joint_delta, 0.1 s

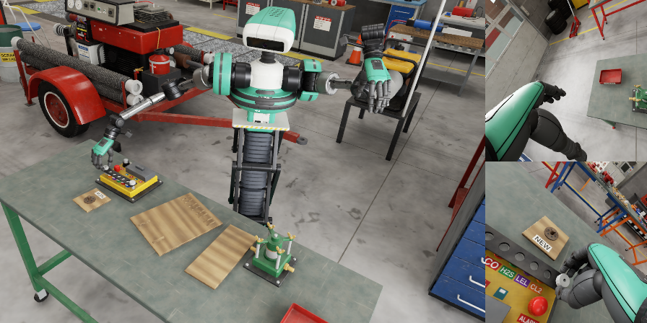R joints -44 50 45 75 71 -41 -11, 222 -730 91, -1 0 -100, 84 -55 0, 23, tips 15 28 124, 21 66 125, 4 67 125, -13 62 121, -28 64 110. L joints 106 39 -51 71 61 -108 27, 537 288 643, 0 0 -100, -99 -12 0, 96, tips 15 12 123, 21 -106 124, 4 -106 125, -13 -107 122, -28 -104 102. Torso joints 443. Base. Camera 1637 -149 1103, -83 4 -55, 0 100 7

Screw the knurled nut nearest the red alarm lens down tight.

R505499504489515500482509t500496500i500504500m500504500r500510500l500510500 B500500500
